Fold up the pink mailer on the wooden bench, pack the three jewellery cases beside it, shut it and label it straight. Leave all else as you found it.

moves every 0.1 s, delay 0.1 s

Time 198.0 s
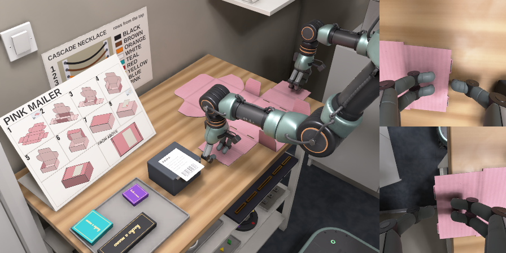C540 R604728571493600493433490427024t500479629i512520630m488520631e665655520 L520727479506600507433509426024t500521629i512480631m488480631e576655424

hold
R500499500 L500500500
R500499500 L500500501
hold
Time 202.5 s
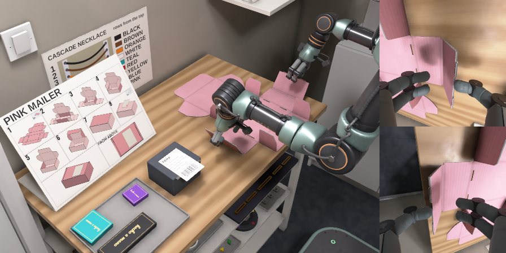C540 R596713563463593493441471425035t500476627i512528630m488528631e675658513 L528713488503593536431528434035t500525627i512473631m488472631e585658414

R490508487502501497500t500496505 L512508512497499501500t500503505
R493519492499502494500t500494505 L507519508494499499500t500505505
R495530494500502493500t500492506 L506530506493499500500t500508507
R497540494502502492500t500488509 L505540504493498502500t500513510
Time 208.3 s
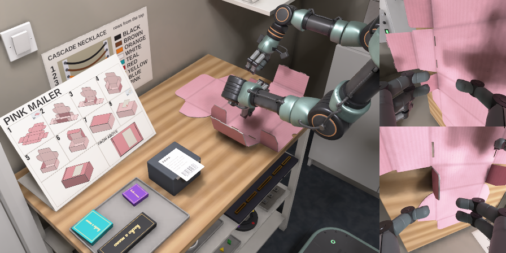C540 R558706567458590487444463426040t500471630i512528630m488528631e644646523 L558713529543567561448573457039t500529630i512473631m488472631e586653438

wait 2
R500505498t500505500i500495500m500495500 L501503499501500500500
R499513498 L502507499
R497522498t500505500i500495500m500495500 L503511499
R496526498i500495500m500495500 L503514499499500501500
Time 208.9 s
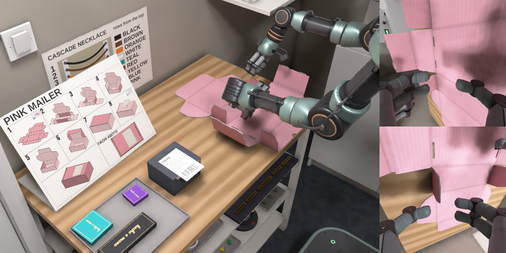C540 R558709567458590487444463426034t500474630i512525630m488525631e643646524 L558714529543566562448574457039t500529630i512473631m488472631e586653437

R498522498t500502500 L502513499
R499514498501499500500t500502500 L502508499
R500505499t500499500i500499500
R501500498500500500500t500502498i500497499m500497499
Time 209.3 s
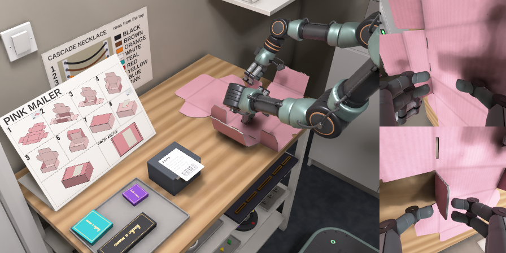C540 R556719567458590487445464425026t500477630i512520630m488520631e641644526 L559720529542567561447573457039t500529630i512473631m488472631e585653438

Rt500500499i500499500m500499500
Rt500503499i500498499m500498499
R501499500t500501501i500501501m500501500
hold
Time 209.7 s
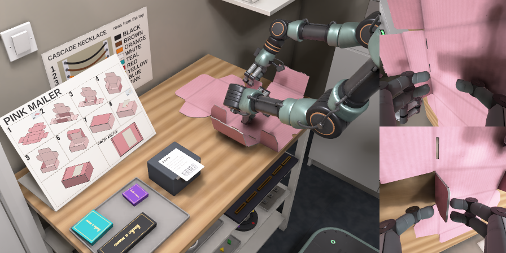C540 R556719566458590487445464425023t500479629i512519630m488518630e640644526 L559720529542567561447573456039t500529630i512473631m488472631e585653438

L501499499
Ri500501500 L501498498
hold
hold
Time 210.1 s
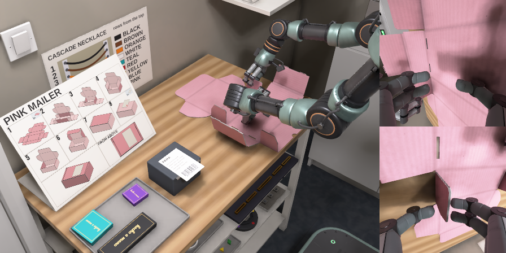C540 R556720567458590487445464425024t500479629i512520631m488519630e640643526 L559720529542567561447573456039t500529630i512473631m488472631e585653438

R501499499
hold
L501501499
L502503499
L502505498
L503506498
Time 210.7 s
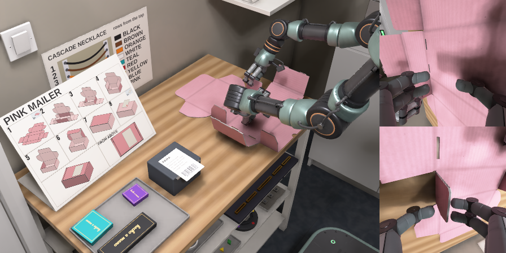C540 R557720566458590487445464425024t500479629i512520631m488519630e640643526 L559720529542567561447573456039t500528629i512473631m488472631e585653438

L504508497
L505511497t500503501
L506511497t500505502
Lt500507503
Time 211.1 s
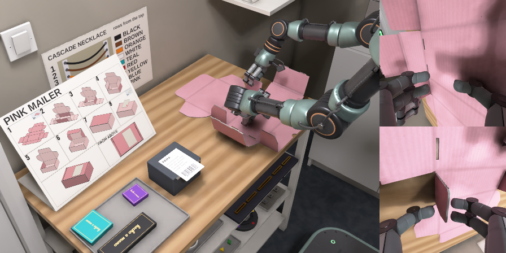C540 R557719566458590487445464425024t500479629i512520631m488519630e640643526 L558721528540568561446572456034t500524627i512473631m488472631e585653438

Lt500509504
L506509498t500510504
Lt500511504
Lt500512504
Rt500505500i500495500m500495500 L506510498t500513504
